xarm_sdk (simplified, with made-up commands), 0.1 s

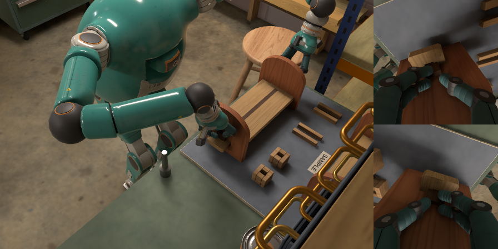R 489 -91 959, 0 42 -91, -93 -34 -16, 10, tips 0 -16 144, 12 11 145, -12 11 142. L 485 253 970, 2 -41 -91, 95 -29 15, 10, tips 0 14 144, 12 -12 145, -12 -14 146. Base. Camera 881 -626 1767, -45 46 -76, 70 72 2
right.set_servo_cartesian([489.4, -90.6, 959.4, -170.2, 23.0, -66.2])
right.set_gripper_position(70)
right.move_thumb(0.0, -16.2, 144.4)
right.move_index(11.5, 11.4, 145.3)
right.move_middle(-11.5, 11.0, 142.3)
left.set_servo_cartesian([485.4, 253.5, 970.3, 170.6, 22.6, 69.6])
left.set_gripper_position(69)
left.move_thumb(0.0, 14.1, 143.9)
left.move_index(11.5, -12.3, 145.3)
left.move_middle(-11.5, -14.3, 145.9)
base.move(0.0, 0.0, 0.0)

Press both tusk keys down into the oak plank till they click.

right.set_servo_cartesian([489.5, -90.1, 947.3, -171.0, 22.5, -66.4])
right.set_gripper_position(55)
right.move_thumb(0.0, -12.8, 143.7)
right.move_index(11.5, 11.2, 145.4)
right.move_middle(-11.5, 13.7, 145.4)
left.set_servo_cartesian([488.2, 253.5, 964.3, 170.7, 22.6, 69.7])
left.set_gripper_position(108)
left.move_thumb(0.0, 17.2, 145.7)
left.move_index(11.5, -15.9, 147.0)
left.move_middle(-11.5, -16.2, 147.0)
base.move(0.1, -0.1, 0.0)
